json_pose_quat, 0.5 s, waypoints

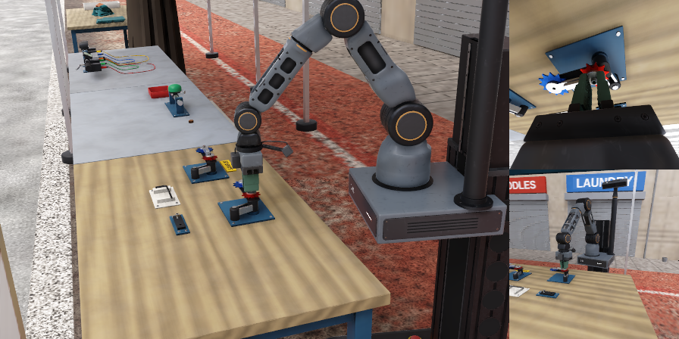R 462 -32 82, 0 0 -100, -9 100 0, 13. Base. Camera 547 1387 698, -6 -93 -37, -100 8 -4
{"arm": {"position": [0.462, -0.032, 0.082], "rotation": [0.001, -0.048, 0.999, -0.001], "gripper": 0.013}, "base": [0.000, 0.000, 0.000]}

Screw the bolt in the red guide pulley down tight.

{"arm": {"position": [0.462, -0.033, 0.086], "rotation": [0.001, -0.428, 0.904, 0.000]}}
